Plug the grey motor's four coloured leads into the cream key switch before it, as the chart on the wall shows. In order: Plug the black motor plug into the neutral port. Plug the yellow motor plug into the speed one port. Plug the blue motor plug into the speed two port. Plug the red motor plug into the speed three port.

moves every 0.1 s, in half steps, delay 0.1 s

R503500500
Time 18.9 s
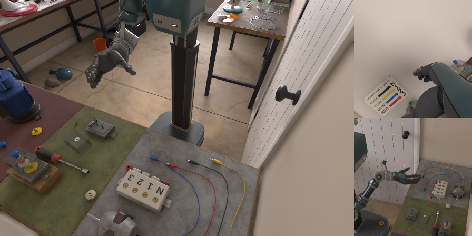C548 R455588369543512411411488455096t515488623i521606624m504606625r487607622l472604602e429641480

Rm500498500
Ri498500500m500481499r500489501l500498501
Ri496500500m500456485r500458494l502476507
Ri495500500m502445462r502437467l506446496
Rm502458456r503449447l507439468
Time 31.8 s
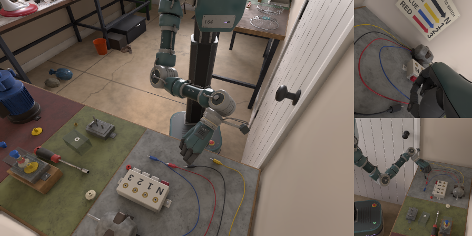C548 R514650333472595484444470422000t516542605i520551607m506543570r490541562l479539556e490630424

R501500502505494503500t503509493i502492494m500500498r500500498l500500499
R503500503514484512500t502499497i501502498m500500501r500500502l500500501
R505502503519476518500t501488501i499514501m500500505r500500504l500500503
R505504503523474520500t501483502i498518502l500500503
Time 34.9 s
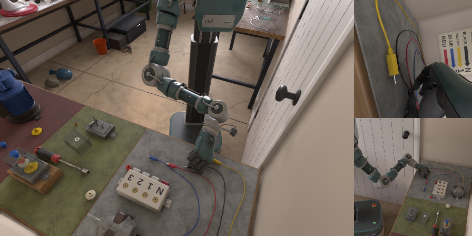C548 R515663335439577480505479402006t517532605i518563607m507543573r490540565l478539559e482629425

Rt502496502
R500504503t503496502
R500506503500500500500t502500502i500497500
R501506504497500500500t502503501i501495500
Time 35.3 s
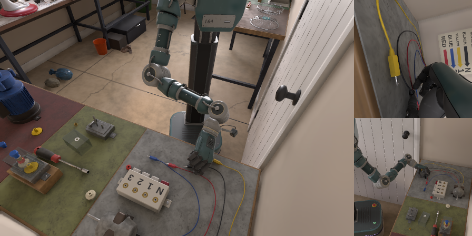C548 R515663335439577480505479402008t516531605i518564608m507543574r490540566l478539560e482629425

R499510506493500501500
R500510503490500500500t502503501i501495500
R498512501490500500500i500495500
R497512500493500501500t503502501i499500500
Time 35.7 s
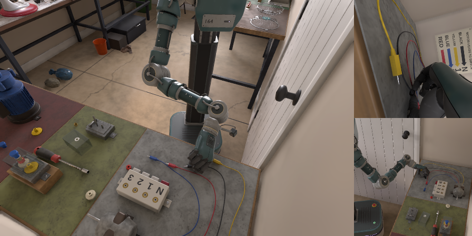C548 R516663335440576476505474404003t514534605i519559608m507543574r490540566l478539560e482630426

R497514500496502501500t504503501i500502500
R496514501497502500500t504503501
Rt504503502
R496512498t504503502
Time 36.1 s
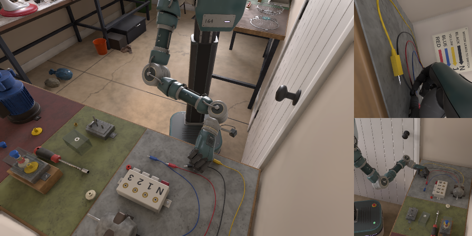C548 R516663335440576474505471405001t513535605i518560608m507543574r490540566l478539560e482630427

hold
Rt505504498i501493496m500500499r500500499l501500499
Rt506511494i502486492m500500497r500500497l501500497
Rt507517490i504482489
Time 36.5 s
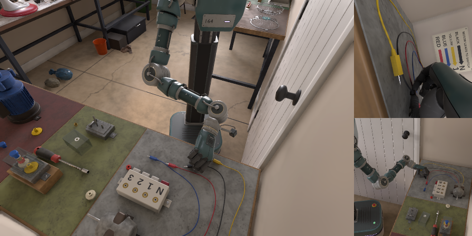C548 R516663335440576474505470405000t513536605i518560608m507543574r490540565l479539559e481630427

Rm500500497r500500497
Rm500500497r500500497l500500498
Ri504483490m500500497l501500498
Rm500500497r500500497l501501498
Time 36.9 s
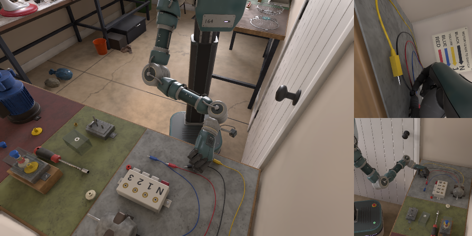C548 R516663335440576473505470405000t513536605i518559607m507543569r490540561l479539556e481630427

Rm500500497r500500497l500501498
hold
R498512501501500502500m500500497r500501497l500500498
hold
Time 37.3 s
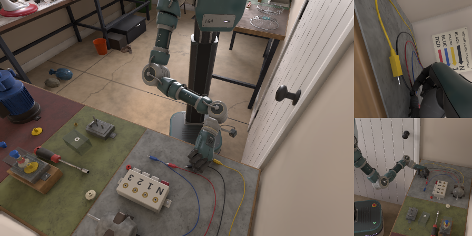C548 R516663335440575473505470405000t513536605i518559607m507543566r490540558l479540553e481630427

Rt507519488i504483489m500501498l500501498
R497514503t507522485i504480486m500501498r499501499
Rt507523485
Ri504479486m500501499r499502499
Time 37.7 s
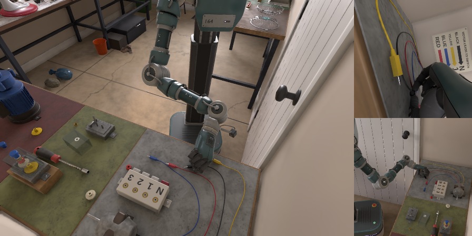C548 R516663335440575473505470405001t513536605i519559607m507544563r490541556l478541551e481630427

R498514501i504479486
Ri504478485
hold
hold
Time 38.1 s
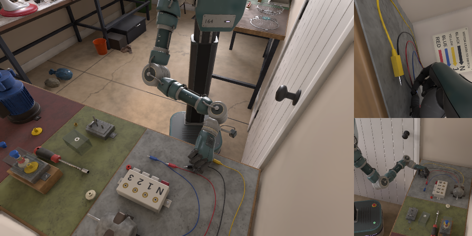C548 R516664335440575473505470405000t512538604i518559609m507545563r490543556l478541551e481630427

hold
R497500503
R497492503499502498500
R496482501496506488500
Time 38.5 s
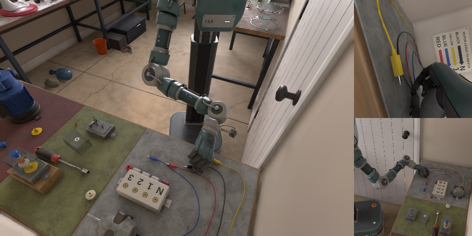C548 R515664335440576474505471405000t513538604i518559609m507545563r490543556l478541551e481630427

R497474500491510473500t507519488i505479484
R497468500490512465500t506516491i504482488m500500499r500501499l500501499
R496464501488514463500t505511494i503486491m500501498r500501498
R492460496490514465500t503509496i502489493m500500499r500501499e485500504
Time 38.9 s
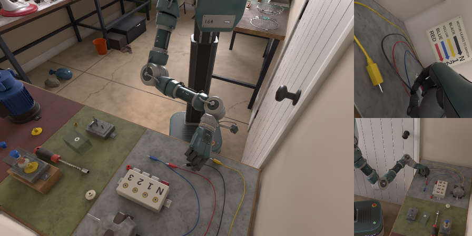C548 R515659334453584473492465406000t515537605i518559609m507545562r490543555l478542551e480631429

R487458490490514465500t503510495
R479460484490514465500r500500501
R474466480488514463500
R470472478488514463500
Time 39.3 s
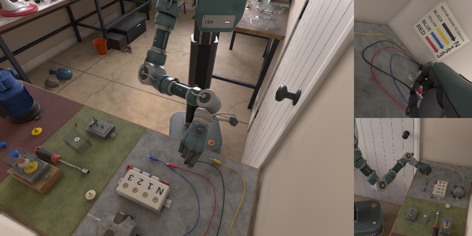C548 R512651332473591470474463411001t517536605i518559609m507545561r490544555l478542550e477631430

R467476475490514465500
R466478474490514465500
R465482472490514465500
R465484472488514463500t501511494m500500501
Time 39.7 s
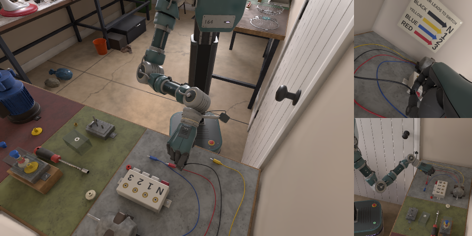C548 R506647326494593464456465417001t517536606i518559608m507545561r490544556l478542550e475631432

R466486471488514463500e488496502
R465488469490514465500
R466490468490514465500
R468494467490514465500
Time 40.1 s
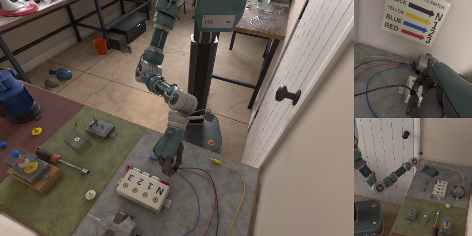C548 R499644319513589457440473425001t516536605i518559609m507545562r490544556l478542550e473631432

R471496467488514463500
R475500469487514464500t501510495
R480504472490514465500
R484506477490512465500
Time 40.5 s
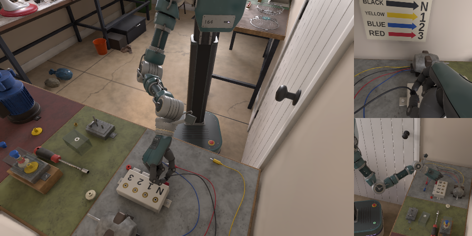C548 R494644312531580448428484433001t515536605i518559609m507545562r490544556l478542550e474631432

R487504477488514463500
R488506482488514463500
R492504483489514468500
R494502492494508479500
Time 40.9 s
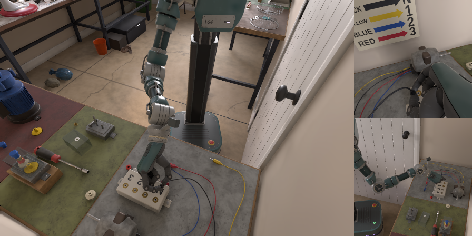C548 R491644307544566439419499441001t515536605i518559609m507545562r490544556l478542550e478632432

hold
hold
hold
hold
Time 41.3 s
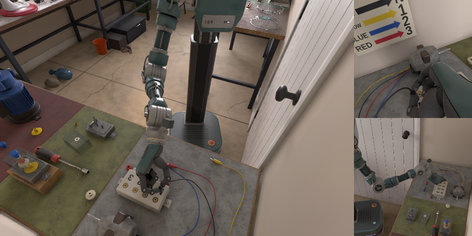C548 R490644306547561437418504443001t515536605i518559609m507545562r490544556l478542550e479633432

R495502494
R487504487499500498500
R481504482
R482504484497500497500
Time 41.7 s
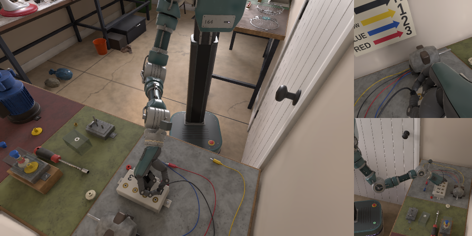C548 R489645304547561436418504443001t515536605i518559609m507545562r490544556l478542550e479632431

R490502490
hold
hold
R503498503t500510495
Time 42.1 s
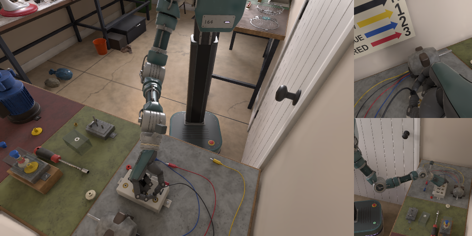C548 R486646302548560436418504443001t515536605i518559609m507545562r490544556l478542550e478631430

hold
R501500504i503489492
R501502504499500498500
R501504502
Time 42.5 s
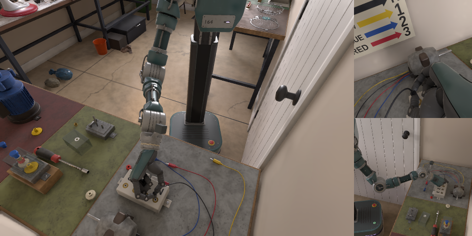C548 R486646302548560436418504443000t513537605i520558608m507545562r490544556l478542550e478631430

R502506499i499490494
R502506499
R502506499
R501508502t504511495i503488493l500499501e496498498
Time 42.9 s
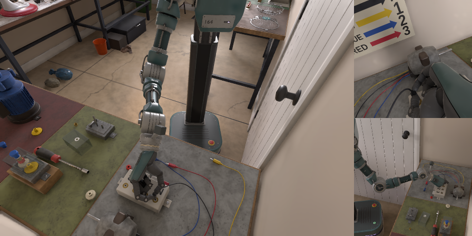C548 R486647302549559436418504443001t513536605i518558608m507545562r490544556l478542550e478631430

R501512502t503513493i503486491e496498501
R501516502t504516491i503484489e498500501
R501512502t503515492i500486491l501500500e501500502
R503512503t503516491i502485490
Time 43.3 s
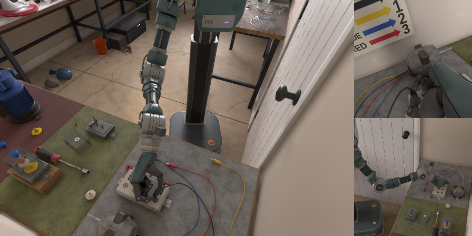C548 R486649302549559435418504443001t514536605i519558608m507545562r490544556l478541551e478631430

R503512503t503518489i503482488
Rt504520487i504480486
Rt505522485i505478484
R501506502
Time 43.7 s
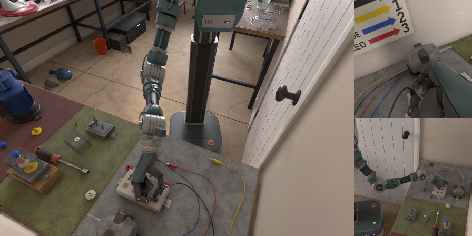C548 R486650302548559435418504443000t514536605i519558608m507545562r490544556l478542551e478631430

hold
hold
R501500502t503515491i503485490
R501498502t501504498i501496498
Rt500499500i500501500
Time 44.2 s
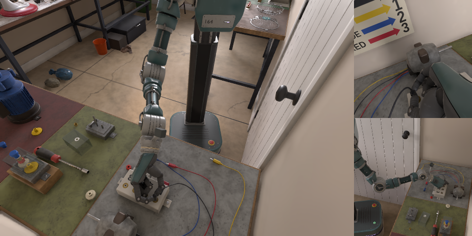C548 R486650302548559436418504443000t513536605i518558608m507545562r490544556l478542551e478631430

R503498503501500502500t500498500
R503492503512500511500t500497501i500503500
R505486503523500520500t500497500i500503500
R505480503530500525500t500497500i500504500
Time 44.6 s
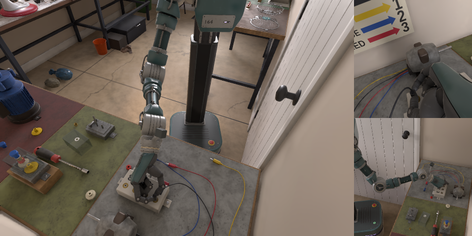C548 R486650302547563438418504443003t513534605i519560608m507545562r490544556l478542551e478631429

R505482503531500526500t502498500m500499505r500500503l500499501
R504482502531500526500t503498501i499501500m500499506r500498506l501498505
R504482502533500525500t503499501m500500506r500496505l500499504
R504488502533498525500m500500506r500498505l500499503
